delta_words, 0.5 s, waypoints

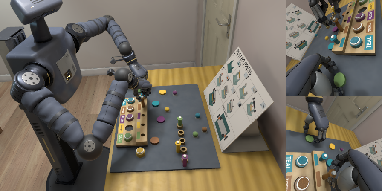R -71 743 946, 2 100 2, 63 -3 77, 17, tips 15 32 124, 24 63 125, 6 64 125, -10 43 56, -22 41 51. L -94 809 1131, 0 100 0, -66 0 75, 47, tips 15 -15 125, 24 -77 125, 6 -78 126, -10 -40 66, -21 -39 59. Base. Camera 848, -5 61 79, 100 9 0

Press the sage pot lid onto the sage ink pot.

R right 1 down 12 tipaway 0 close 15t501518494i498489496m500490496r500500500l501499501 L down 13 tipaway 0 close 1t500500500i500500500m500500499r500500500l500500500 B500500500
